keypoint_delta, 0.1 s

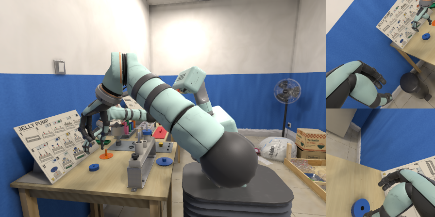R -353 359 823, 1 100 0, -74 1 -67, 60, tips 12 3 105, 18 75 105, 3 76 105. L -182 158 445, 0 100 -1, 97 0 -24, 20, tips 12 -23 104, 17 -56 106, 3 -55 105. Base. Camera 467, 0 18 98, 100 2 0

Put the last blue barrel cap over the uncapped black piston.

R484547507495500496501499503t500500500i501500500m500500500 L500500500495500501504500499t500500500m500499500
